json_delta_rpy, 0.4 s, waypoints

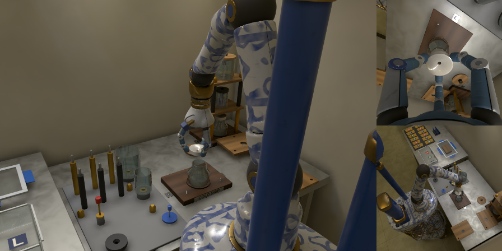R 434 -74 157, 0 1 -100, 100 -7 0, 49, tips 0 -31 146, 29 16 146, -29 16 146. Base. Camera -299 462 676, 75 -51 -43, -55 -84 3

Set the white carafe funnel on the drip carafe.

{"arm": {"position": {"x": 2.0, "y": -11.5, "z": -30.7}, "rotation": {"roll": -0.5, "pitch": 0.0, "yaw": -0.4}, "grip": 0.24, "thumb": {"thumb_x": 0.0, "thumb_y": 11.0, "thumb_z": -3.6}, "index": {"index_x": -15.7, "index_y": -8.0, "index_z": -5.6}, "middle": {"middle_x": 16.1, "middle_y": -8.7, "middle_z": -5.7}}, "base": {"forward": -0.1, "left": 0.2, "turn_left": 0.0}}
